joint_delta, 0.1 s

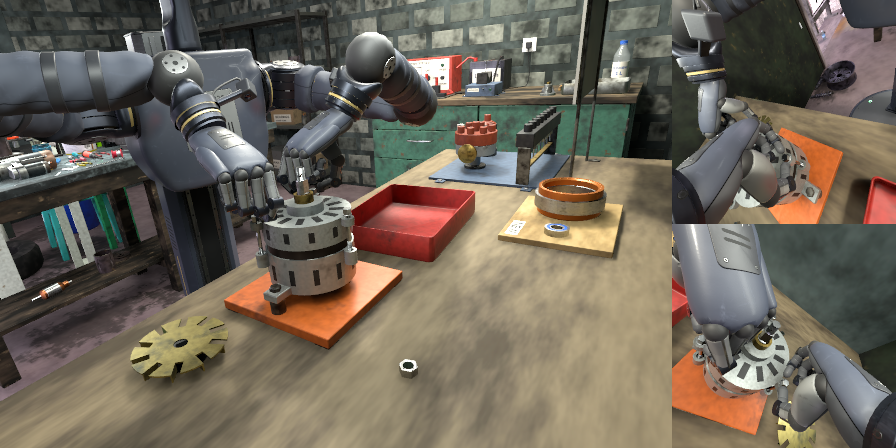R joints 106 45 -99 124 65 -73 73, 495 -111 141, 0 0 -100, 98 19 0, 7, tips 17 32 106, 18 62 108, 6 44 72, -10 40 64, -22 40 58. L joints 78 27 -65 95 106 -83 -42, 464 9 141, 0 0 -100, 33 94 0, 6, tips 17 -32 106, 18 -63 108, 6 -43 73, -10 -40 65, -22 -40 57. Torso joints 609. Camera 1002 -344 345, -75 55 -37, 62 78 -9

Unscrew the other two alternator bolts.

R501501500501500498502499t500499500i500500500m500499503r500500501l501500501 L501501501503502498500497t500498499i500502499m500500501r500500501l501500501
